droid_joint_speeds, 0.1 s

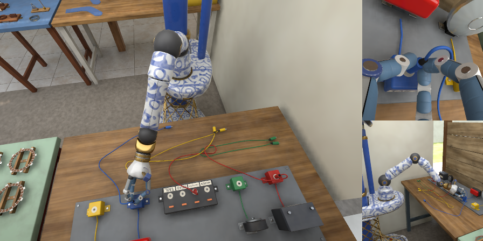R joints 8 50 -13 93 -6 -25 98, 755 -221 85, 84 -28 -45, -25 -96 13, 6, tips 0 -16 146, 5 6 143, -6 6 145. Torso joints 480. Base. Camera 836 -33 764, -52 2 -85, 7 100 -2

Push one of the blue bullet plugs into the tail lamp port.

[0.00, 0.00, 0.00, 0.00, 0.00, 0.00, 0.00, 0.78, 0.000, 0.021, -0.020, -0.020, -0.015, -0.035, 0.021, -0.010, -0.035, 0.000, 0.000, 0.000, 0.00]
